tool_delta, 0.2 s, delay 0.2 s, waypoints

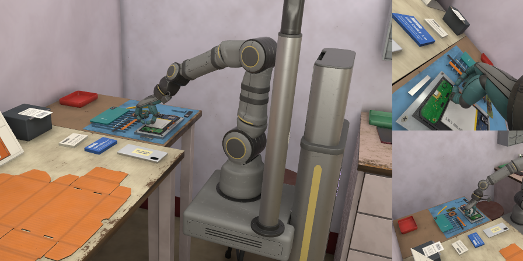R -153 558 1360, -4 100 -2, -94 -3 35, 0, tips 14 30 91, 15 46 92, 6 37 60. Base. Camera 581, 1 39 92, 100 -3 0

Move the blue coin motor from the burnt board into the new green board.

R504498501500500500500t500501500i500499499m500500501 B500499500
